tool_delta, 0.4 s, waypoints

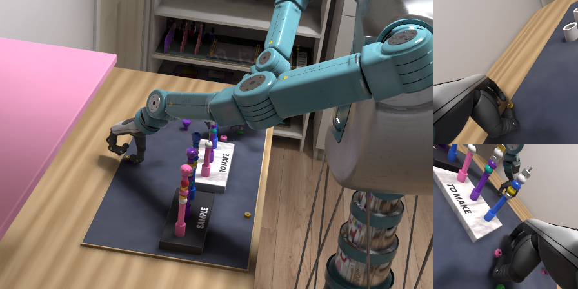R 113 908 1687, -4 100 -1, -98 -4 -18, 17, tips 17 25 106, 17 69 107, 7 44 74. L -131 927 1536, -3 100 2, 88 4 -47, 12, tips 18 -28 107, 17 -66 108, 6 -44 74. Base. Camera 939, 5 49 87, 99 -10 0

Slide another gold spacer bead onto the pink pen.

R500500500500500500500t500499500i500500500m500500500 L502501501500500500501t500500500i500500500m500500500 B500500500
